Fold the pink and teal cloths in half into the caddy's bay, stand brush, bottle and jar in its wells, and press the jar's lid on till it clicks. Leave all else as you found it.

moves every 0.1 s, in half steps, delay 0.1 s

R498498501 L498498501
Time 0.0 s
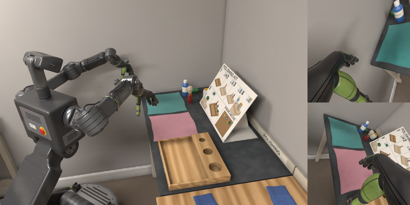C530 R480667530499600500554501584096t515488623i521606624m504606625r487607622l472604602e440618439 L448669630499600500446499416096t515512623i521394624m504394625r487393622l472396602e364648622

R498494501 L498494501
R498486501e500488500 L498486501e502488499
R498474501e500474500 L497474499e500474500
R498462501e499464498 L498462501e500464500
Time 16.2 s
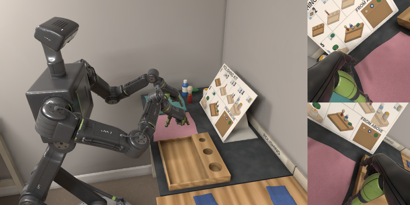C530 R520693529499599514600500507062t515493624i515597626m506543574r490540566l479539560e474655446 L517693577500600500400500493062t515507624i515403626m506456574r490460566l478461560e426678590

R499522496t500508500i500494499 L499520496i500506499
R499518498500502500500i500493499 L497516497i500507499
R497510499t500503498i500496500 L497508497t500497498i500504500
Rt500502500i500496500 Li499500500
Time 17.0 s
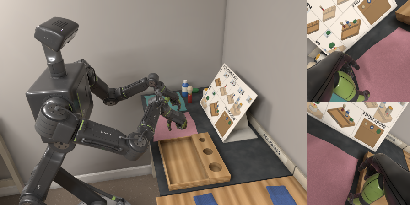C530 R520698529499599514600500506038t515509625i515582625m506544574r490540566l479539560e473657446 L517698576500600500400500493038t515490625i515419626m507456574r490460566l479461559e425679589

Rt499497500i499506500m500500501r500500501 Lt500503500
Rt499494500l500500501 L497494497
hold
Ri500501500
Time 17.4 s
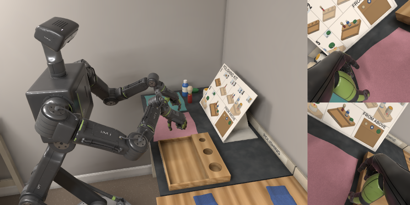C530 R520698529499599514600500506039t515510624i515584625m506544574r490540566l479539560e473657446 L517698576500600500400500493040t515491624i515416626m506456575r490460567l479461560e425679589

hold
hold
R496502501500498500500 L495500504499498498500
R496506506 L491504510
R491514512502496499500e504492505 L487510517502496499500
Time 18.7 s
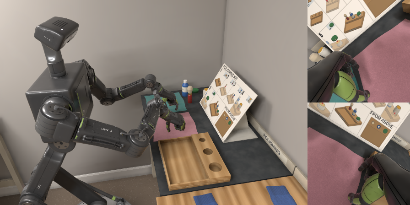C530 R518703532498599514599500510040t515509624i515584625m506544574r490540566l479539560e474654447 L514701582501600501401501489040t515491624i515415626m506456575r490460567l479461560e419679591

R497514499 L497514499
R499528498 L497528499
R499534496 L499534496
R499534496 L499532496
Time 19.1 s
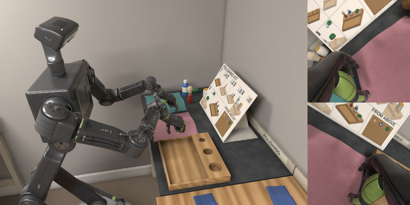C530 R518708532498599514599500510040t515509624i515584625m506544574r490540566l479539560e473656448 L514707582501600500401501489040t515491624i515415626m506456575r490460567l479461560e417680590

R497526499 L497526499
R497518499 L497520499
R497512499 L499512496
R497510497 L499508496
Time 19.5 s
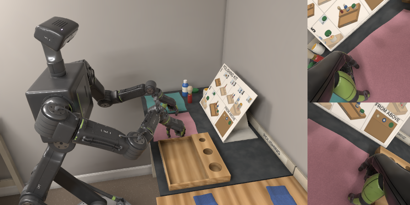C530 R518712532499599515599500510040t515509624i515584625m506544574r490540566l479539560e471658448 L513711582501600501401501489040t515491624i515415626m506456575r490460567l479461560e416681589

R499508496 L499508498
hold
L497508499
hold
R497506497 Lt501499500
Rt501500501
Ri501500500
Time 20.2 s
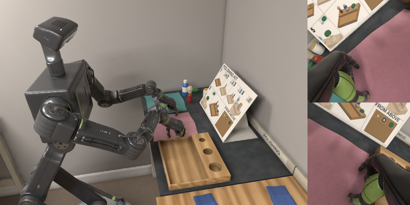C530 R518712532498599515599500510039t515510625i515585625m506544574r490540566l479539560e471658449 L514711582501600501401501489041t514492624i515416625m506456575r490460567l479461560e416681589

hold
R499506496499500498500t501500500 Lt502498501
Rt501499500i500498500 L497506499
R499506498500500500500t500504500i500493500m500500499r500500499l500500499
Rt500510499i500488499m500500497r500500497l500500497 L497506499t502498500
R499504496i500490499l501500497 L497504499500500500500t501497500i500504500m500500499r500500499l500500499
Rt500508500i500493500m500500497r500500497 Lt501491500i501509500m500500497r500500497l500500498
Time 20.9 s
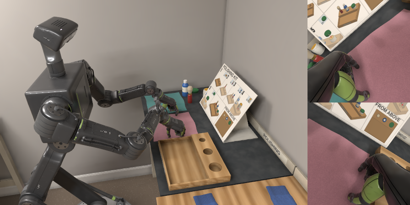C530 R518712532498599515599500511035t515511624i515578625m506544572r490540564l478539558e472658448 L514711582500600501401500489040t515491625i515416626m506456575r490460567l479461560e417681589

R501504496498500501500t501510500i501494500m500500497r500500497l501501498 L497504499501500502500t501484499i501516499l501500497
Rt501520498i501485498m500500497l500500498 Lt502474496i502525495m500500497r500500497
R499504496t502529493i503475493m500500497r500500497l500500498 Lt502471494i503529493m500500497r500500497l501499497
Rt502529492i503474492m500500497l500500498 Lt502476493i503525492m500500497r500500497
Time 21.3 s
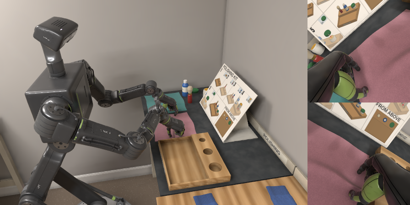C530 R518712532497599514599501511019t516521624i516566624m506544569r490540561l479540555e472658449 L514712582499600501401499489013t516474623i517435623m506456571r490460563l479461557e417681589

Rt502523493i502483494m500500497r500501497l500501498 Lt501480494i501515495m500500497r500500497l500500498
Ri501490497m500500497l500501498 L499500498t501488496i501510497m500500497r500500497l500500498
R499500496t501514495i501489496r500501498l500501498 L497500497t501487496i502511497m500500497l500500498
Rt501516494i502487495m500501498 L497502499t501485495i502513496m500500497r500499497l500499498
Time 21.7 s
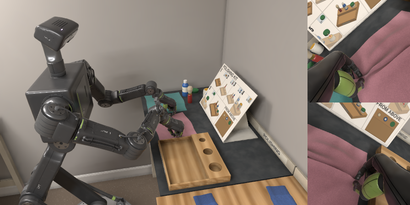C530 R518712532497599514599501511000t516538621i517552621m506544565r490541558l478541552e471658448 L514712582499600501401500489000t516462620i517447620m506456567r490460559l479460554e417681589

R499504496t502517494i503486495r499501499l500501499 L497504499t501484494i502514494m500500497l500499498
Rt502518493i503485494 Lt501482493i502516493m500499498
Ri500484493r500501499 L498506501t502481493m500499498r499499499l500499499
Rt500518493r500501499 Lm500499499
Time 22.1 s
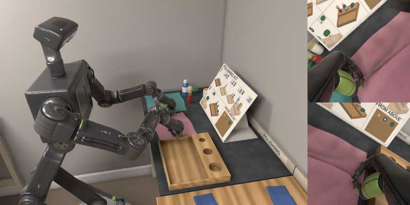C530 R518712532498599515599501511000t516539621i519552622m506545563r490542556l478542551e471658449 L513712582500600501401500489000t517461621i520448622m507456564r490459557l478459551e417681589

R501506496t502515495i502487495 Lt500483494i499515494r500498499
Rt502512496i501490496 Lt499486495i498512495
Rt501509498i500493498 Lt499488496i496509496
Rt500505499i499496499m500501499r500501500 Lt499492498i496505498
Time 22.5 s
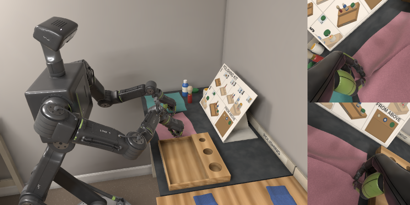C530 R518712532498599515599501511000t516539622i518552623m506545563r490543556l478542551e471658449 L514712581500600500401500489000t516461622i520448623m507455563r490457556l478458551e417681589

Rt501504500i500498500m500500501r500500501l500499501 Lt501494498i500504499m500500501r499500501l500500501
Rt500499501i499503501m500500502r500500503l500500503 Lt501500500i499498501m500502504r500501502l501502503
Rt499495502i498507502m500497508r500499506l501498507 Lt500505501i498492502m500501509r500502505l501503505
Rt499493502i498508502m500499506r500498508l501499504 Lt500506502i498491502m500501509r500502508l500501504
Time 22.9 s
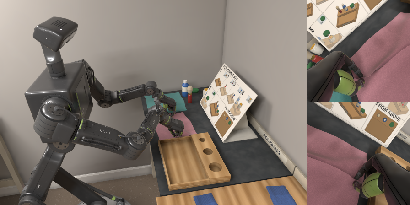C530 R518712532498599514599501511000t515539623i517554624m506544565r490543558l478541553e471658449 L514712581500600500401500489000t515462622i517447623m507457566r490458558l479460553e417681589

Rt500492502i498508502m500500504 Lt500507503i498490503l500501503
Rt500491502i498509502m500500502r500499503l500500502 Lt499508503i497489503r500500504
Rt500490502i498510502m500500502r500500502 Lt498509503i497489503m500500502r500500502l500500502
Rt500500502i500500502m500500504l500499503 Lt498499502i499499502l501500503
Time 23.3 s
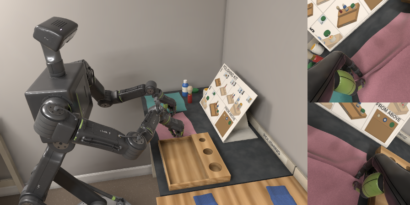C530 R518712532498599514599501511000t515537623i516557624m506543571r490541565l478540558e471658449 L514711582500600500401500489000t516463623i516443624m507457573r490460565l478461557e417681589

Rt500501501i500499501 Lt499498501i500501501
Rt500502501i500497501 Lt498496500i500503501
Rt499504500i500495500 Lt499494500i501505500
Rt500505500i501495499 Li501506500
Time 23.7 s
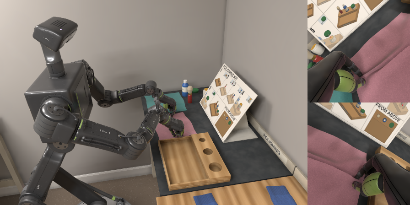C530 R518712532498599515599500511000t515538625i516555626m506543574r490541566l478539560e471658449 L514711582500600501401500489000t516461625i516444626m507457575r490460566l479461560e417681589

Rt500506500i501493498 Lt499496499i501507498
Rt500504499i501495499 Lt499494498i501506498
Rt501508497i502490497m500500498r500500498l501500498 Lt499489496i501510497m500500498r500500498l500499498
Rt501511496i502486496m500500497r500500497 Lt500486495i502512496m500500497r500500497l500500497
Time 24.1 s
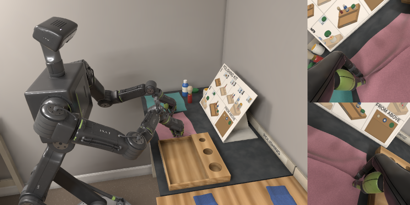C530 R518712532498599515599501511000t515539625i516555626m506543574r490541566l478539560e472658449 L514711582500600501401501489000t516461626i516447626m507457575r490460566l479461560e417681589

Rm500500497r500500497l501501497 Lm500500497r500500497l501500497
Rm500500497r500500497 Lm500500497r500500497l501500497
R499510496m500500497r500500497l501500498e504498499 L496510501i502512496m500500497r500500497
R499504496m500500497r500500497l500500498e508490497 L496506501m500500497r500500497l500500498
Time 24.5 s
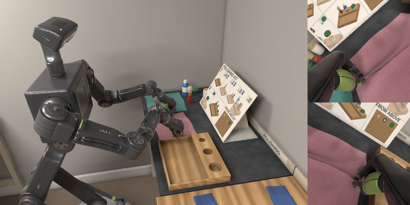C530 R518712532498599515599501511000t515538625i516553626m506543570r490541562l479540556e472657449 L514711582500600501401500489000t517461625i516446626m507457570r490460562l479461556e417681589

R499498496m500500497r500500497l500500498e508486497 L496498501m500500497r500500497l500500498
R499482496m500500497r500500497l500500498e509484497 L496482501m500500497l500499498
R497458499m500500497l500501498e515474495 L497460499m500500497r500499497l500499498
R496448499m500500497r500501497l500501498e521462494 L496448495m500500497
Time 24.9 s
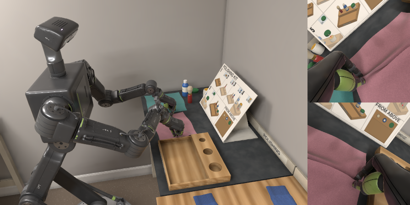C530 R518710532497599514599501511000t515538625i516552626m506543566r490540559l479540554e474653448 L514709582499600501401499489000t516460625i516446626m507457566r490460559l479460553e418680590

R497452499m500501498l500501498e519460495 L496452495l500499499
R497468499 L499466496m500499498r499499499l500499499
R497484499m500501499r499501499l500501499
Lm500499499r500499499l500499499
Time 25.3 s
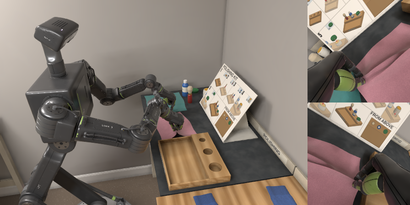C530 R518701532498599514599501511000t515538625i516552626m506544563r490541557l478541551e477648447 L513701582499600501401500489000t516460625i516446626m507456563r490459557l478459551e420679591

Rr500502499 L497498499r500498499
hold
hold
R497486499501500496500 L497484499499500496500
R497470499501500491500 L497470499499500492500
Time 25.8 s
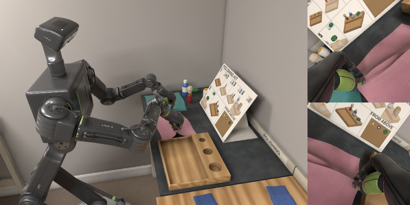C530 R518701532498599514599501511000t515538625i516552626m506545563r490543556l478542551e477648447 L513701582499600501401500489000t516460625i516446626m507455563r490457556l478458551e420679591

R495446498503500484500 L496448499501500485500
R496428495503500480500 L496430495503500478500
R503422486503500478500e514468480 L501420485502498476500
R512422474503498478500 L508422474503498478500
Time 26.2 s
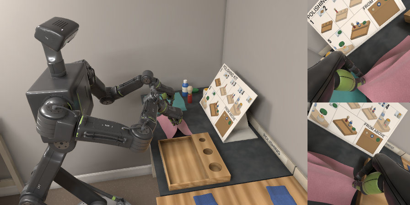C530 R518689532510598516599488511000t515538625i516552626m506545563r490543556l478542551e480643443 L514688581513599501401513489000t516460625i516446626m507455563r490457556l478458551e418678593

R525432453501496480500 L522430454504496482500
R538442435500496483500 L531440433503496484500
R547454424502496487500 L537454421502496487500
R547466417502496489500e497480420 L540466416500496489500
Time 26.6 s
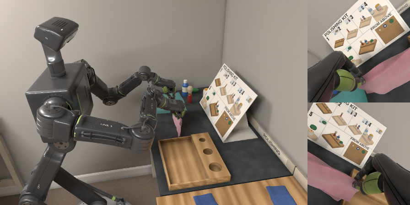C530 R526675521524596517596474513000t515538625i516552626m506545563r490543556l478542551e481638430 L520674570526596504404526487000t516460625i516447626m507455563r490457556l478458551e428679586

R545480412501498491500e492480418 L542480410501498491500
R545492407 L545490407502500493500
R547496407501500496500 L547496407502500495500
R547496407502500493500 L547496407500500494500
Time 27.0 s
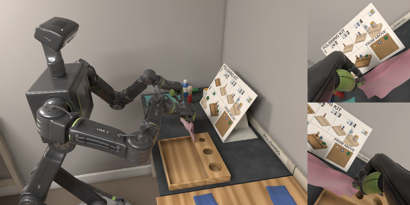C530 R537672502529594518594469514000t515538625i516552626m506545563r490543556l478542551e478635412 L530671551531595505406532486000t516460625i516447626m507455563r490457556l478458551e441679573

R546496405502500493500e476488432 L546496405500502494500
R547496407501500496500 L546494405502502493500e549480448
R550496408501500496500 L547496407e556464471
R550500410501500496500 L548500410501500496500e560452483
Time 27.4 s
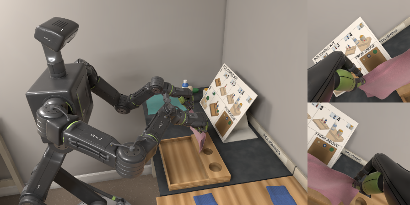C530 R548671481532593519593465514000t515538625i516552626m506545563r490543556l478542551e473632399 L541671530535593506408536486000t516460625i516447626m507455563r490457556l478458551e452675562

R544506416501500496500 L545506418500500494500e553452483
R531512427501500496500 L532512429e539464479
R502528446501500496500 L503526448499500496500e512492485
R473540467501500496500 L471542468498500494500e483520495
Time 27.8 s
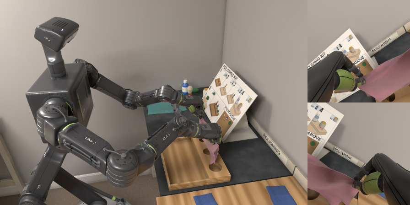C530 R557673465535592519592462514000t515538625i516552626m506545563r490543556l478542551e469632392 L550672514538592506409538486000t516460625i516447626m507455563r490457556l478458551e460668558

R452550483500500494500 L450552484500500494500
R440554492500500494500 L438556493501500496500
R434556494t501513496 L434556494499500496500
R434552494501500497500 L436550493
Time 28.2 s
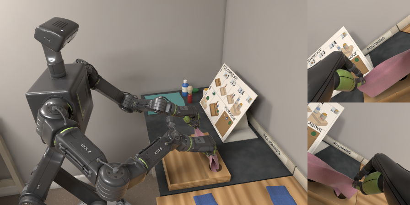C530 R546685460539590520590458514000t515538625i517552626m506545563r490543556l478542551e459641385 L539685509541591506410542486000t516460625i516447626m507455563r490457556l478458551e450677560

R436544493 L436542493
R433536492499500503500 L434538494501500502500
R433532492 L432534495e461520510
R434532494499500503500 L433532492499500504500e456524503
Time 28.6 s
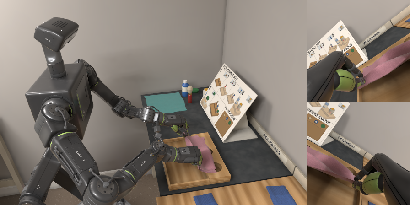C530 R532695458538590520590459514000t515538625i517552626m506545563r490543556l478542551e451647380 L525694507542591506410542486000t516460625i516447626m507455563r490457556l478458551e440683562

R437532495499500503500 L438530493e454524497
R443530495499500503500 L442530493
R451528494499500504500 L450528497501500502500
R458526496e484502491 L459526498499500504500
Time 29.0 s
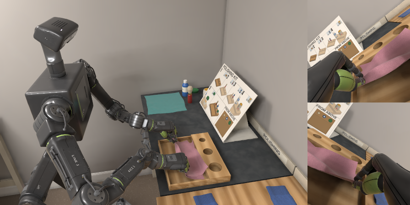C530 R520701456537591519591460514000t515538625i517552626m506545563r490543556l478542551e445649377 L513700505540591506410541486000t516460625i516446626m507455563r490457556l478458551e433687562

R470518498 L470518498
R481510500 L480510499501500502500
R490504502499500503500 L490504502
L496500501
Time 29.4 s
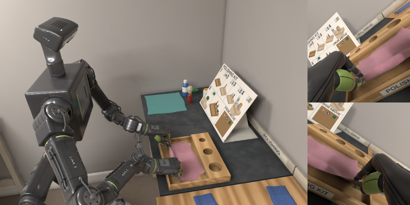C530 R513706455536591520591461514000t515538625i517552626m506545563r490543556l478542551e442650375 L506705504538592506409539486000t516460625i516446626m507455563r490457556l478458551e427689563

hold
hold
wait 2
R498498505 L497498503
L498500505
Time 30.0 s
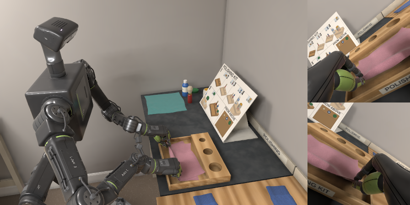C530 R513706455535592519592462514000t515538625i517552626m506545563r490543556l478542551e442650376 L506705504538592506409538486000t516460625i516446626m507455563r490457556l478458551e427689563

hold
hold
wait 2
Lt500488496i502511496
Rt501507497i501496498m500499503r500498502l501499502 Lt499494498i501505498m500500503r500502502l500501501
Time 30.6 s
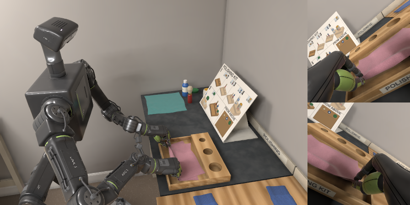C530 R513706456535592519592462514000t515538625i517552626m506545563r490543556l478542551e443650376 L506705505538592506409538486000t516460625i516446626m507455563r490457556l478458551e427689563

Rt500499499i499505500m500498507r499499505l501497504 Lt499503499i500497499m500502507r500501504l501502505
Rt500495499i499510500m500500507r500498510l500499505 Lt499508499i499493499m500501507r500502509l501503506
Rt500495499i499512500m500500506l500499504 Lt499509499i499493499l501502507
Rm500500505 Lm500500502
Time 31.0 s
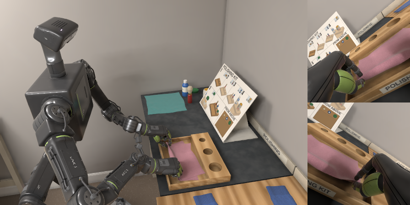C530 R513706456535592519592462514002t515534624i516559626m506544571r490541565l478540556e443650376 L506705505538592506409538486003t515466624i516440625m507457570r490460564l479461557e427689563

Rt500498500i499503500l500500502 Lt500502500i500498500m500500502r500500502l500500502
Rl500500502 Lm500500502
Rt500495500i499504500 Lt500505500i499495500m499500502
L498500501i499495500m499500502
R499500503l501500501
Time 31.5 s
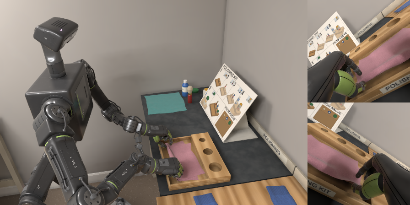C530 R513706456535592519592462514009t515529624i515564626m506543574r490541566l478540559e443650376 L506705505538592506409538486010t515471624i515436625m506457573r490460566l479461559e427689563

Ri500502500 Lm500500501
hold
R498496501 Lt500500501
R496490501t500499500i500501500 L496492501t500501501i500499500
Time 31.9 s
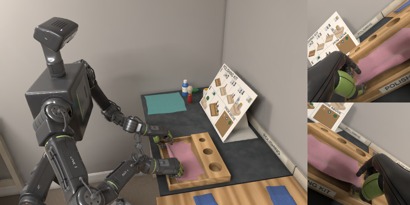C530 R513706456535592519592462514013t515527624i515566626m506543574r490541566l479540559e443650376 L506706505538592506409538486013t515473624i515434625m506457574r490460566l479461559e427689563

R494476500 L494476502t500502501
R494460502t500496500i500504500 L497460503500500500500t500504500i500496500
R502446510503502503500 L505446509504500505500
R518440521507502508500t500493500i500508500 L524442519508502510500t501507499i500492500e549480495
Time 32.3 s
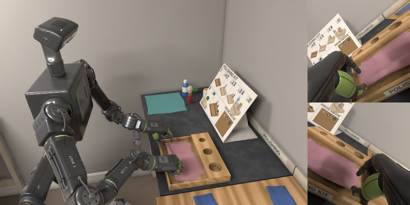C530 R513699456534592520592463513017t515524624i515569626m506543574r490541566l479540559e443647375 L506698505537593507408537487018t515476625i515430625m506457575r490460566l479461559e430688562

R543446538511504517500t501493500i500507500 L553448534514504516500t501506500i500493500e570468498
R562454548514506522500t500493500i499507500 L576456547521504522500t500507500i500493500e582458496
R568456554515506524500t500492500i500507500 L586460550521504524500t500508500i500493500e585448493
R563460552514506522500t500493500i500506500 L580462546519504523500t500507500i500493500
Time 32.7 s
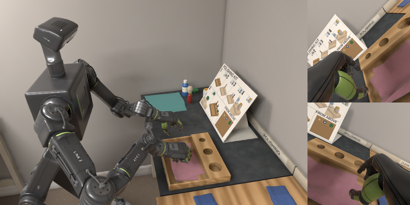C530 R525689466521594528597477507031t515515624i515579626m506543574r490541566l479540559e456643382 L521688515522596519403524493031t515485624i515421625m506457575r490460566l479461559e446680561

R544468539512504517500t500494500i500506500 L557470535515504518500t500506500i500494500
R526478525508502510500 L533478522508502510500
R510486511 L512488510503500503500
hold
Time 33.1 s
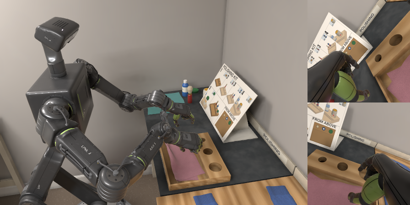C530 R532684472513593533599485504039t515510624i515584626m506543574r490541566l479540559e462641388 L530684520513596525401515496040t515490624i515416625m506457574r490460566l479461559e455673560

hold
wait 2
L499498503
R498500501 L499498503
hold
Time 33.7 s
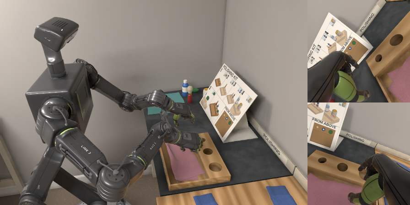C530 R532684472513593533599485503039t515509624i515584626m506543574r490541566l479540559e462641388 L530684520514596526401515496040t515491624i515415625m506457574r490460566l479461559e455673560

hold
R503502497499502496500e502496499 L498502501499500496500
R510506492497502491500 L497506499497500491500
R521512486493502481500 L497514497493500481500
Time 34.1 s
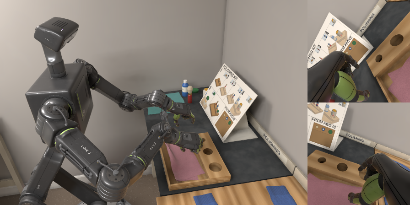C530 R533685471515593532598483503039t515509624i515584626m506543574r490541566l479540559e462641388 L530685520516596525402517496040t515491624i515415625m506457574r490460566l479461559e453674561

R529520481489502476500 L498520494489500474500
R534524477487502471500 L498524494487500471500
R536526476488502468500 L498524494487500469500
R534530477490504472500 L498530494487500471500
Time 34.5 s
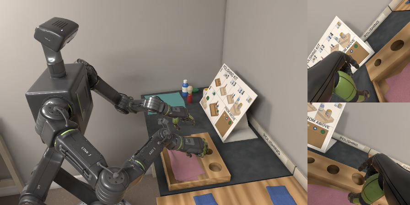C530 R541690466533591525593465504039t515509624i515584626m506543574r490541566l479540559e460647388 L531689518534592517407535494040t515491624i515415625m506457574r490460566l479461559e444680565

R527534482492504477500 L498534494491500476500
R517538488495502485500 L499540496495500485500e474512509
R507542495497500491500 L497542499497500491500
R502534499 L498532501
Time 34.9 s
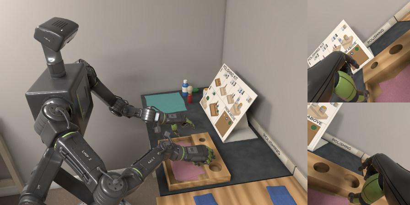C530 R547698462547586520588452504039t515509624i515584626m506543574r490541566l479540559e457654391 L531697517548587512413549492040t515491624i515415625m506457575r490460566l479461559e437684566

R498522501 L498520501
R498506501 L498510501
R498500501
hold
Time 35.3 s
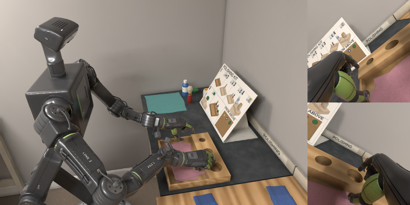C530 R547702463547586520587451505039t515509624i515584626m506543574r490541566l479540559e457656392 L531702517549586512414550492040t515491624i515415625m506457574r490460566l479461559e436685566

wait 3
L498496501
R498496501 L498494501
hold
R498496501
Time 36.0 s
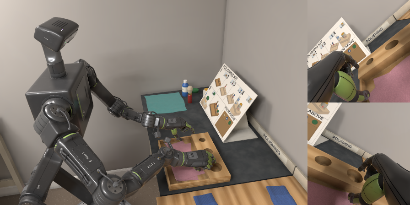C530 R547702462547586520587451505039t515509624i515584626m506543574r490541566l479540559e457656392 L531701517549586512414550492040t515491624i515415625m506457574r490460566l479461559e436684566

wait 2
R501502502 L498504501
R503512501 L498516501
R503516503 L498518501
R501508502 L498510501
